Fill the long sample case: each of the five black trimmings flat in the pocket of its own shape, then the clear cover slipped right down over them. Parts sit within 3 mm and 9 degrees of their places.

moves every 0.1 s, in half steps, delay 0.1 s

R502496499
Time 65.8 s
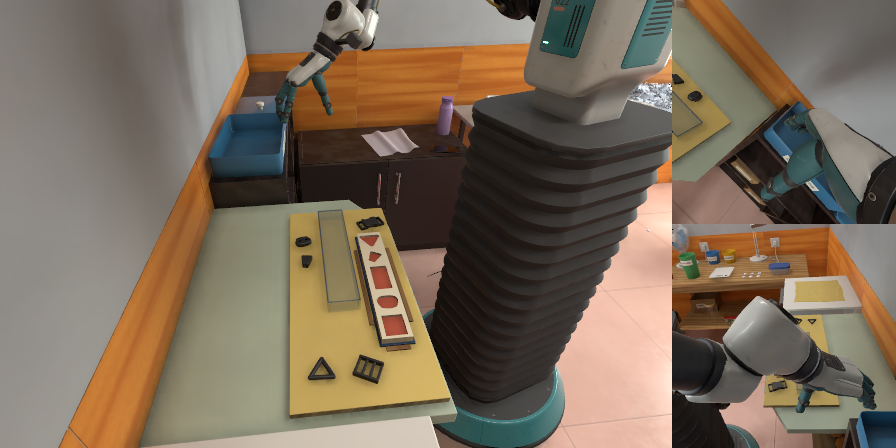C536 R479578472500600500407500463096t515488623i521606624m504606625r487607622l472604602e540478531

B501503500
B502512502
B504524503
R505496487 B506536504
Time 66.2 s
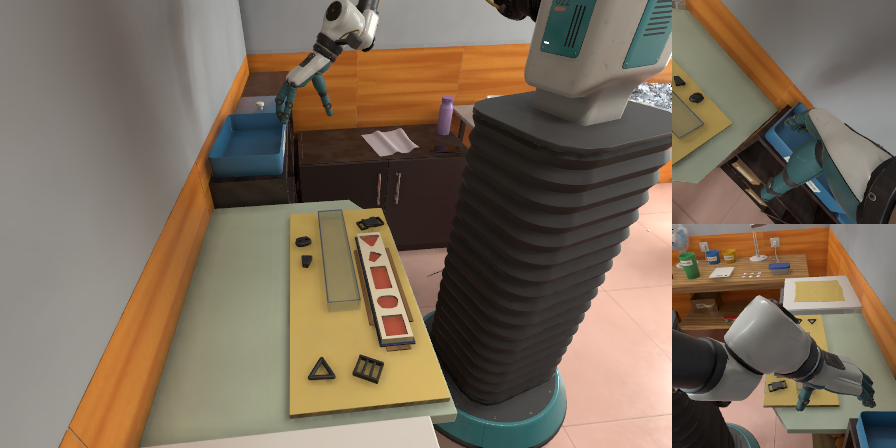C536 R479578470500600499407500463096t515488623i521606624m504606625r487607622l472604602e540478529

B508546506
B509554507
B510560507
B511563508
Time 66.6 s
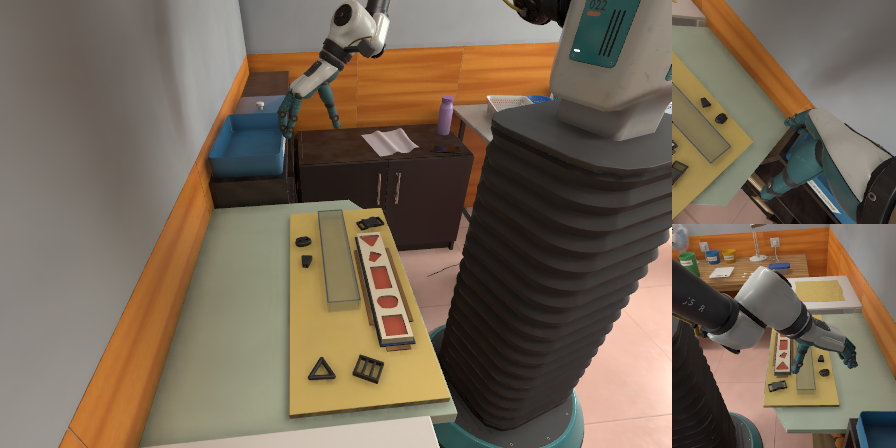C536 R484577445500600500408500461096t515488623i521606624m504606625r487607622l472604602e543477508

B511564508
B510563508
B509558508
B509552507
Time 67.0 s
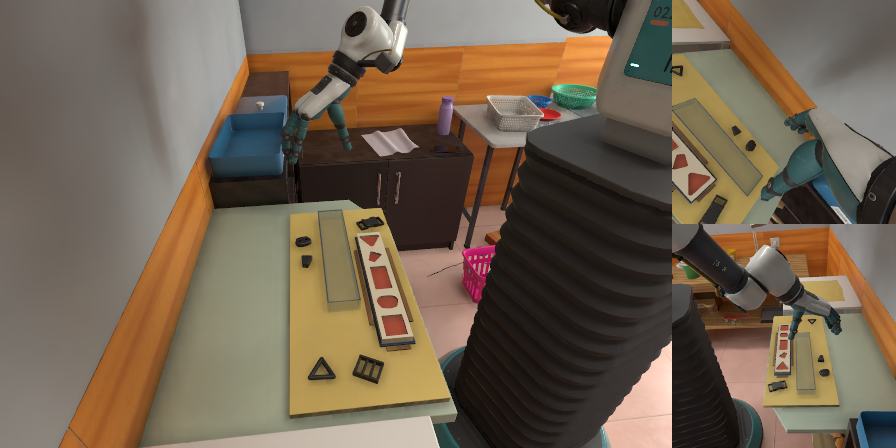C536 R489578415500600500409500459096t515488623i521606624m504606625r487607622l472604602e547478480

B508545505
B506534504
B504523503
B501510502
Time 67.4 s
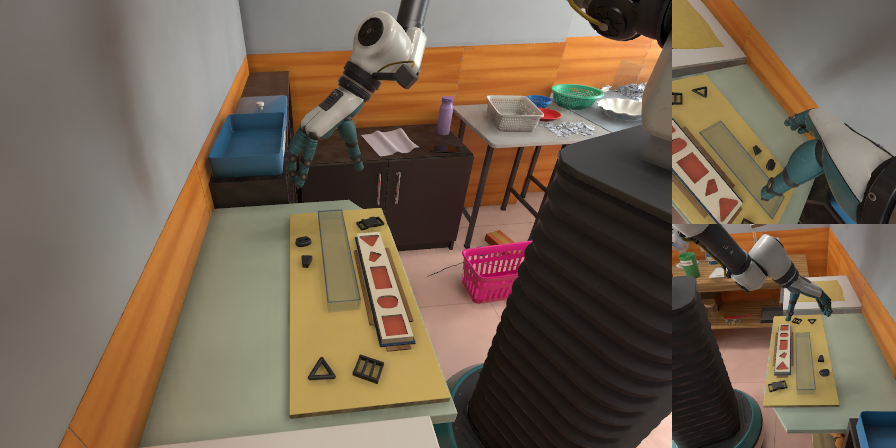C536 R493578395500600500409500458096t515488623i521606624m504606625r487607622l472604602e551478460

hold
hold
hold
hold
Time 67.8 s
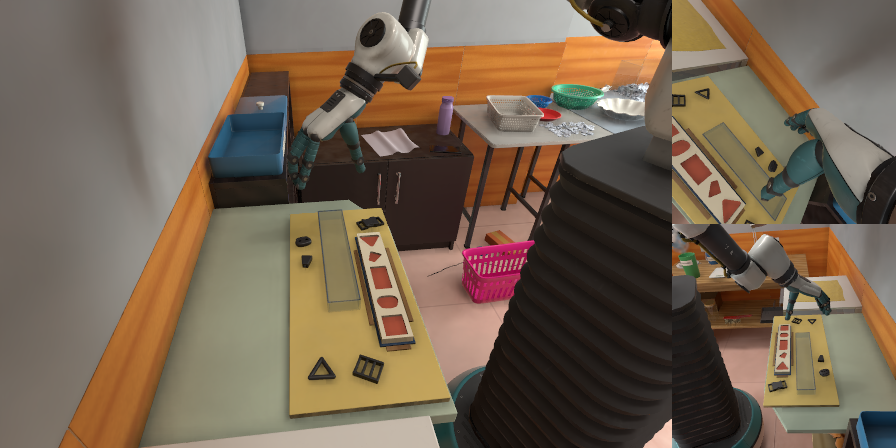C536 R494578395500600499409500457096t515488623i521606624m504606625r487607622l472604602e552478457

hold
hold
hold
hold
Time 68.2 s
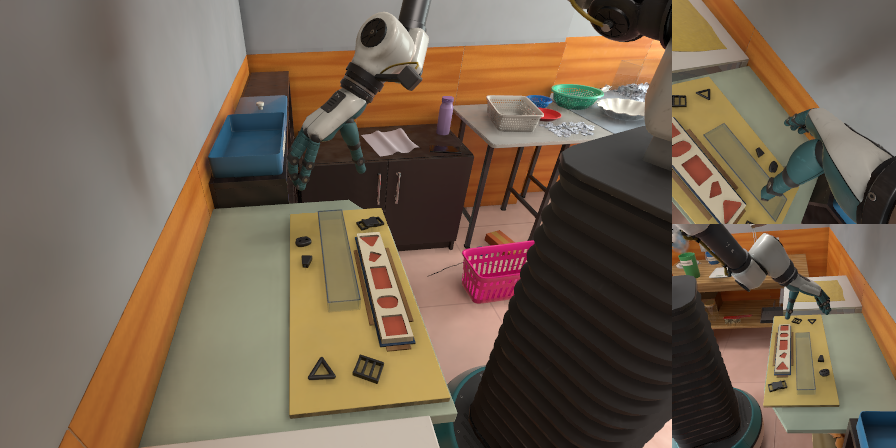C536 R494578394500600500410500457096t515488623i521606624m504606625r487607622l472604602e551478456

hold
hold
R500494500
R496492502498504501500
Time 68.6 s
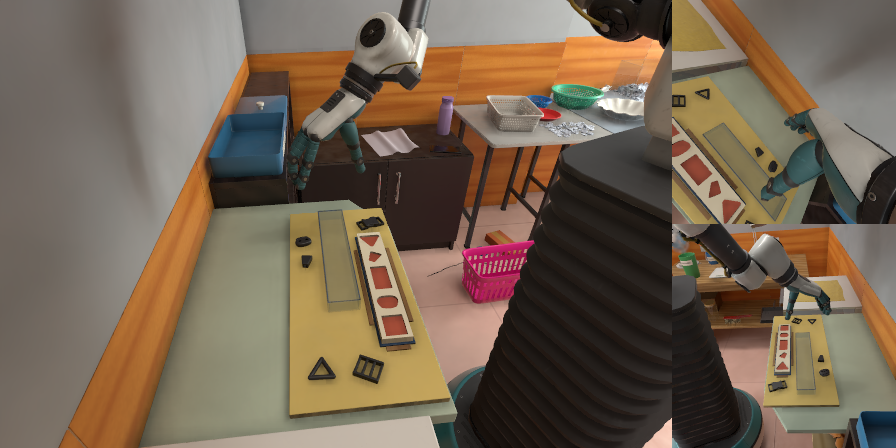C536 R494578394500600500410500457096t515488623i521606624m504606625r487607622l472604602e551478457

R493490508496506502500
R489490514495508503500
R484488518493510503500
R482488522491512504500
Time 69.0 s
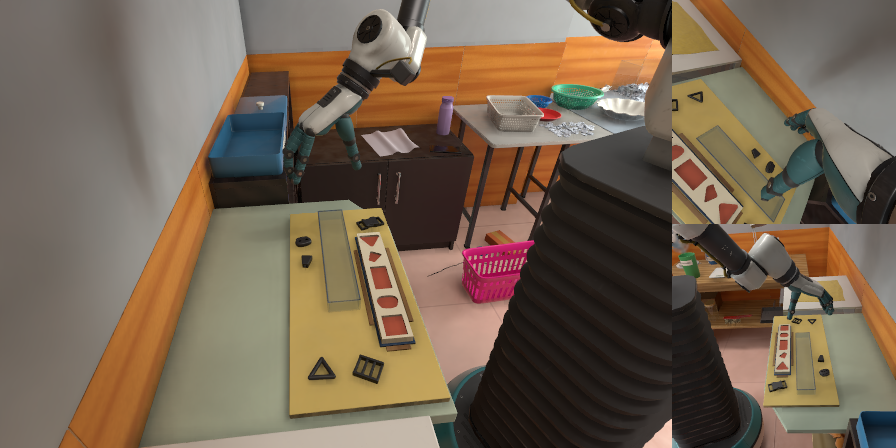C536 R491576396499600497408498461096t515488623i521606624m504606625r487607622l472604602e552479459

R479486526489514505500
R478484528489516505500
R476484534489518505500
R474486539487518504500
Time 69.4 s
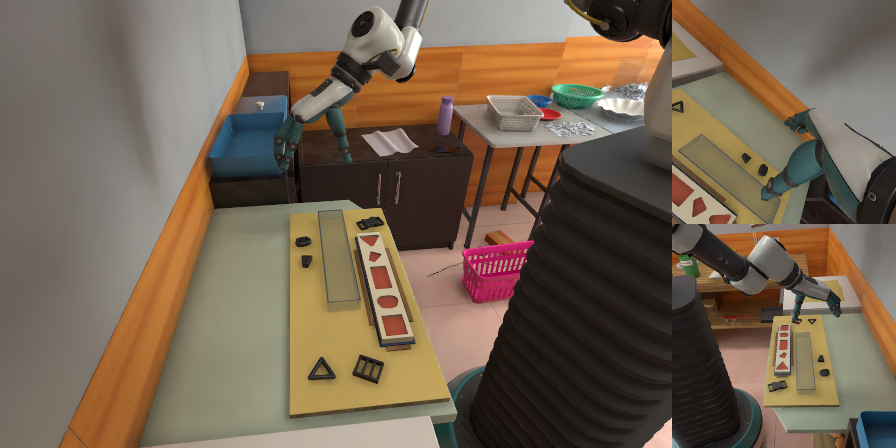C536 R486574402495599490404492472096t515488623i521606624m504606625r487607622l472604602e555484466

R476488542485520505500
R476492547483522506500
R475494550482524504500
R478498551481526502500
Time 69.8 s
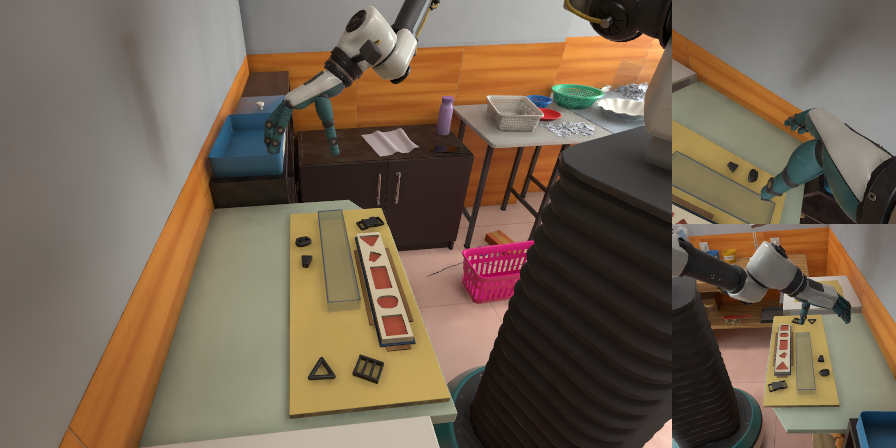C536 R481572411489597479402487487096t515488623i521606624m504606625r487607622l472604602e561493476

R478502552481526502500
R481508553479526501500
R486516553478528500500
R489522552478528500500
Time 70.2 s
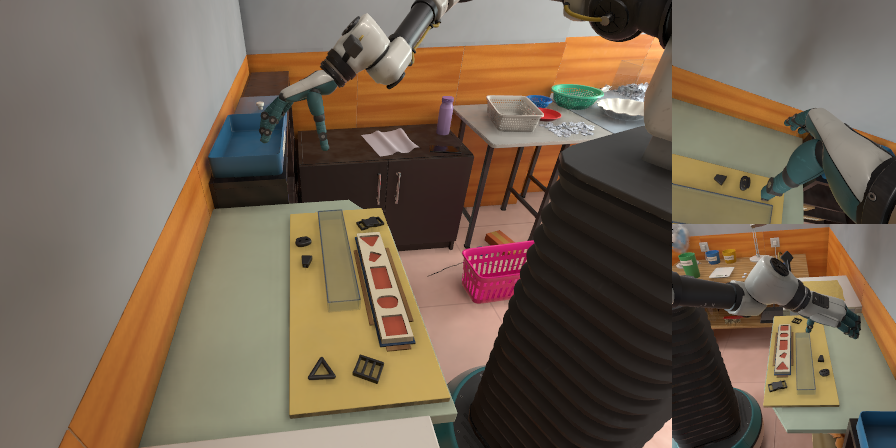C536 R476573422484593468401486508096t515488623i521606624m504606625r487607622l472604602e567506484

R492528548477528498500
R494534543477528498500
R496540537476526496500e536600505
R498544532479524497500e536608496
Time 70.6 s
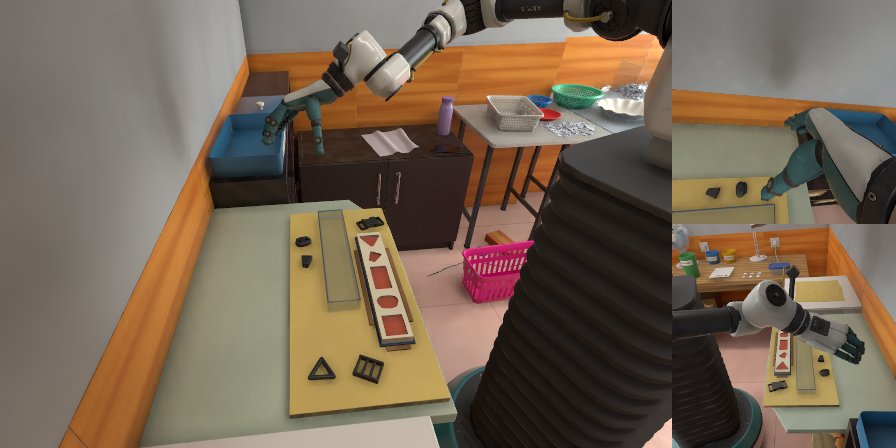C536 R474580431478587456405491529096t515488623i521606624m504606625r487607622l472604602e574523489

R500546524482522495500e532608487
R501546517489520496500
R499546507493518494500
R499546498497514495500
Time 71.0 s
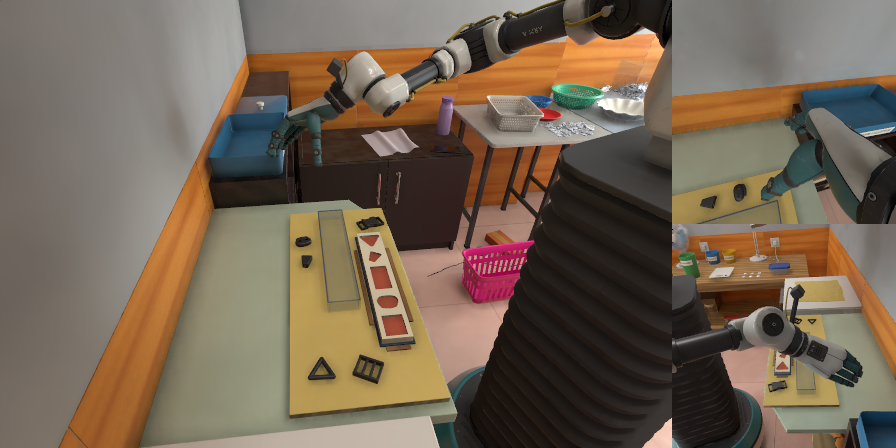C536 R473590436474583450410498544096t515488623i521606624m504606625r487607622l472604602e581544486

R497542488502510495500
R496538482508508494500
R493534477510508493500
R492530473513510490500
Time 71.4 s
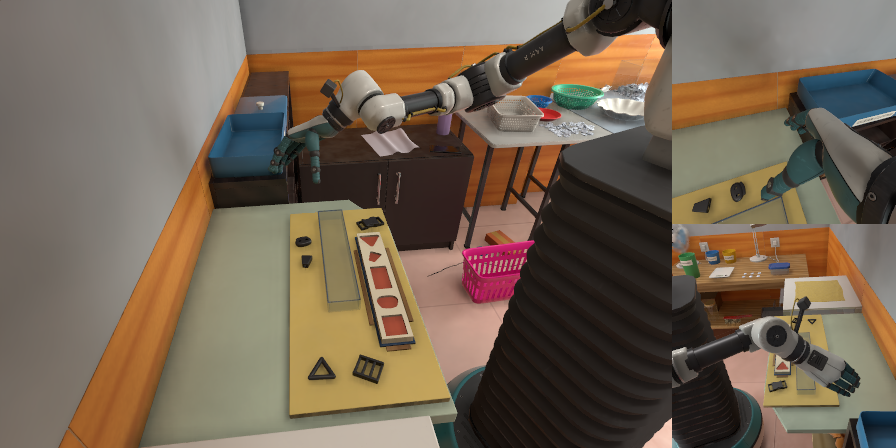C536 R472599434474585454414501550096t515488623i521606624m504606625r487607622l472604602e583564475

R492528473515512489500
R492526473515514486500
R493524477515518486500
R495520476516522483500
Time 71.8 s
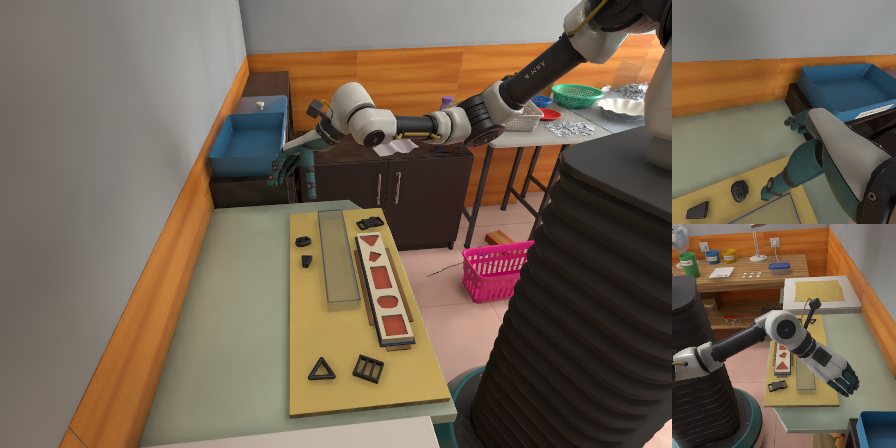C536 R471605430478591464419503558096t515488623i521606624m504606625r487607622l472604602e579578457

R500516476516524483500
R504508471516526483500
R508504470516526483500
R511498468516524483500
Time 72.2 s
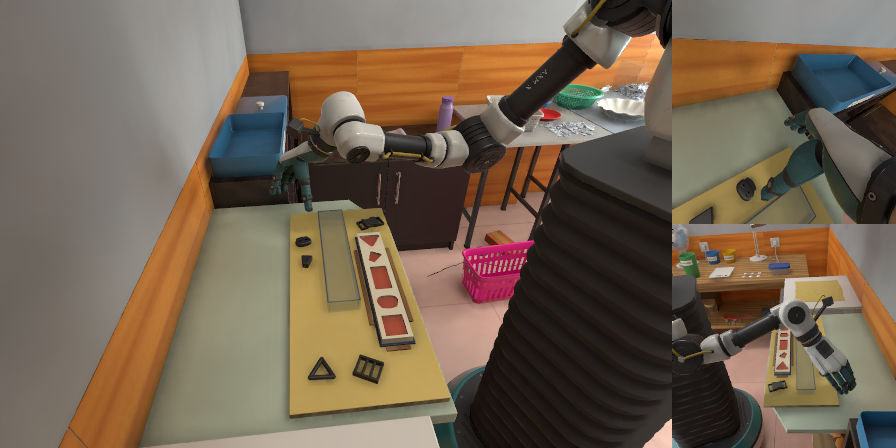C536 R471609425484596478430505572096t515488623i521606624m504606625r487607622l472604602e573584437

R513492467515522484500
R515488466514520487500
R515486466512518488500
R516484468513516490500
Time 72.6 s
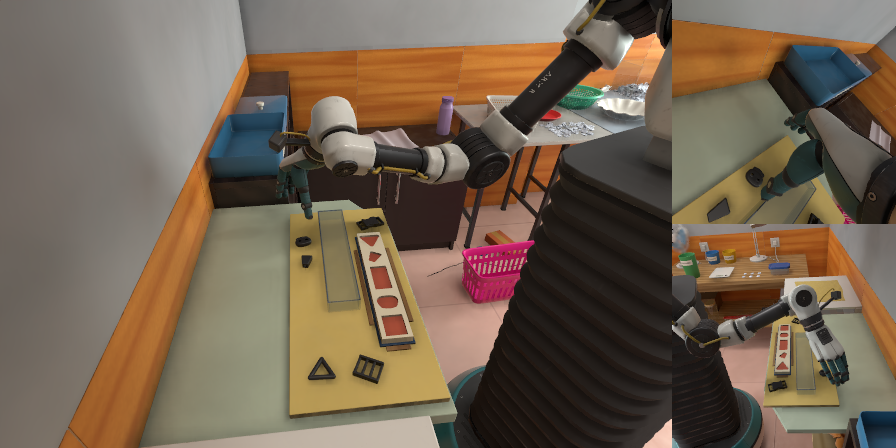C536 R473608419492599490443504582096t515488623i521606624m504606625r487607622l472604602e568584420

R514480469511514490500
R515480471508510494500
R514482473506508495500
R512484479506508495500
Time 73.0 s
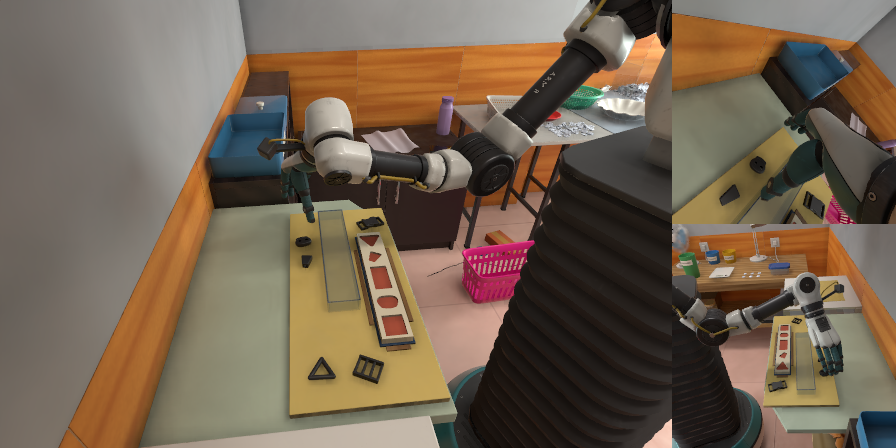C536 R476605413497600497450501587096t515488623i521606624m504606625r487607622l472604602e565582410

R508486485505506496500
R507490488503504496500
hold
hold
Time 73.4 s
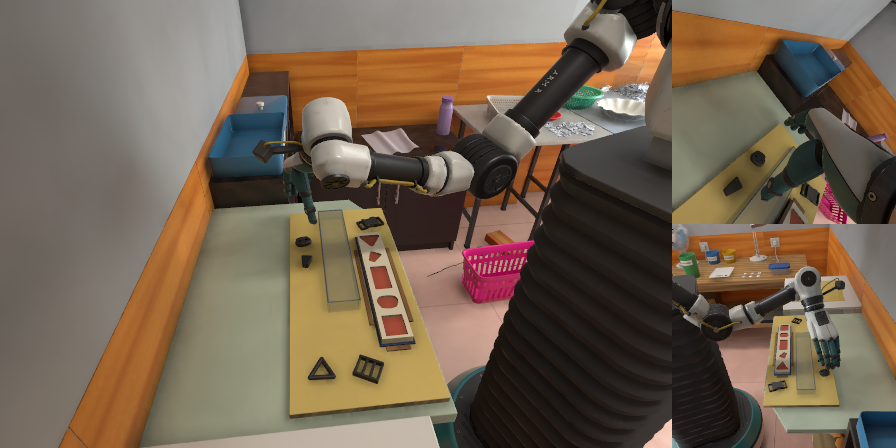C536 R478603410500600500454500589096t515488623i521606624m504606625r487607622l472604602e564580405

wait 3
R505494497
R505492497
hold
hold
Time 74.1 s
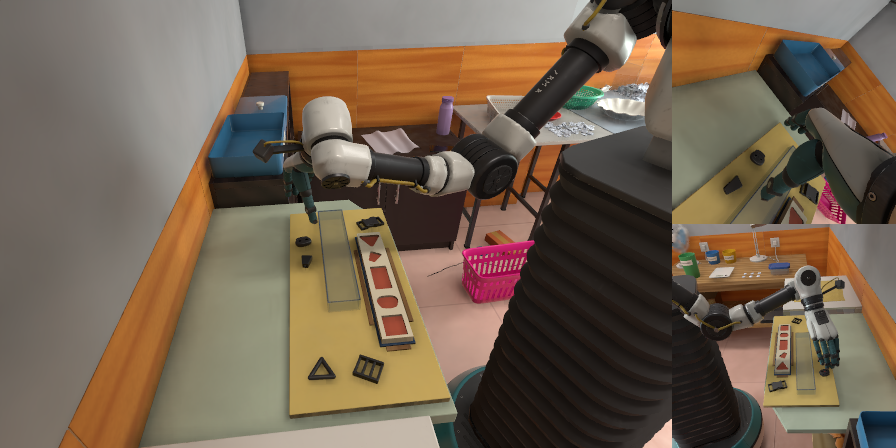C536 R478603410500600500454500589096t515488623i521606624m504606625r487607622l472604602e564580404

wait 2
Ri499500500m500490500r500497501
Ri497500500m500466493r500476499l501488505
Ri495500500m501445471r501442481l504457504
Ri495500500m502450457r502439455l507437481
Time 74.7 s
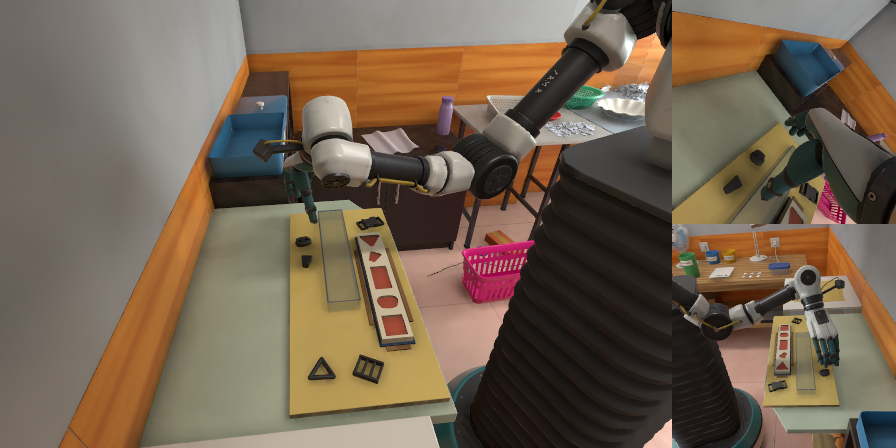C536 R478603410500600500454500589091t515488623i519606624m504584622r487592622l472598606e564580404

Rm502472461r503460449l506449456
Rm501491479l503476456
Rm501498492r501499487l500498475
Rm500500494r500500496l500500494
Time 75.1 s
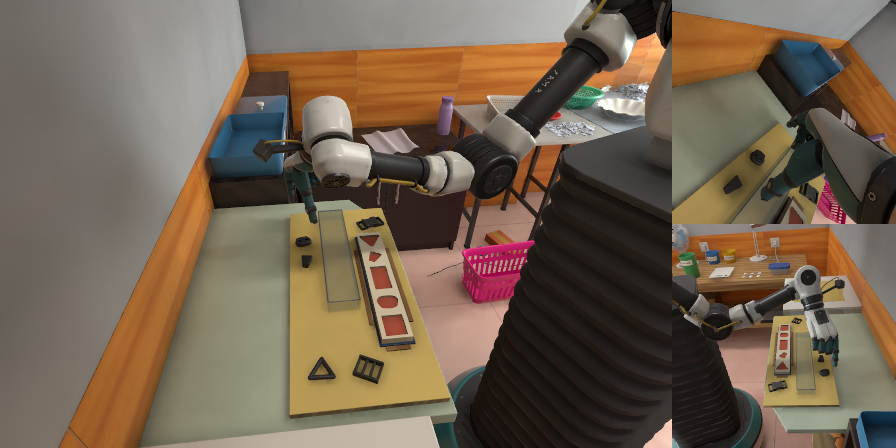C536 R478603410500600500454500589072t515488623i515605624m506544579r490539570l479538565e564580404

Rr500501496l500501497
Rm500500497
Rt500507502i500488502
R503498501501504502500t500512501i500483498
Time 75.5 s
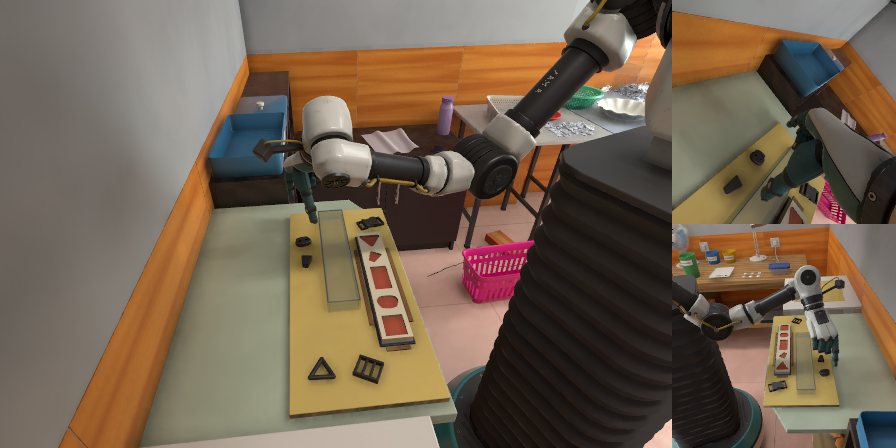C536 R478603410500600500454500589072t515488623i515605624m506544574r490540566l478539560e564580404

R501500502501508502500t500511501i500484497
R501506502500514500500t500511499i500487488
R500518504500520500500t500509494i501488484
R500544504500518500500t500511488i501490487
